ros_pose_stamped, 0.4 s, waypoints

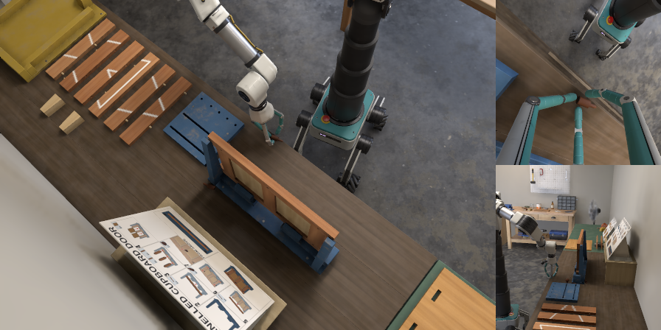R 447 -153 814, 1 21 -98, 1 98 21, 24, tips 0 -10 199, 19 11 200, -19 11 199. Base. Camera 1042 177 2255, -29 -23 -93, -45 89 -8
pose: {position: {x: 0.4474, y: -0.1527, z: 0.8138}, orientation: {x: 0.007, y: 0.994, z: 0.108, w: 0.002}}
gripper: {position: 0.0238}
thumb: {thumb_x: 0.0000, thumb_y: -0.0104, thumb_z: 0.1994}
index: {index_x: 0.0193, index_y: 0.0107, index_z: 0.2000}
middle: {middle_x: -0.0194, middle_y: 0.0112, middle_z: 0.1993}
base: {forward: 0.0000, left: 0.0000, turn_left: 0.000}

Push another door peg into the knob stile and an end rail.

pose: {position: {x: 0.4469, y: -0.1522, z: 0.8125}, orientation: {x: 0.008, y: 0.994, z: 0.107, w: 0.003}}
gripper: {position: 0.0212}
thumb: {thumb_x: 0.0000, thumb_y: -0.0123, thumb_z: 0.2004}
index: {index_x: 0.0161, index_y: 0.0093, index_z: 0.2012}
middle: {middle_x: -0.0174, middle_y: 0.0102, middle_z: 0.2003}
base: {forward: -0.0001, left: 0.0000, turn_left: 0.000}
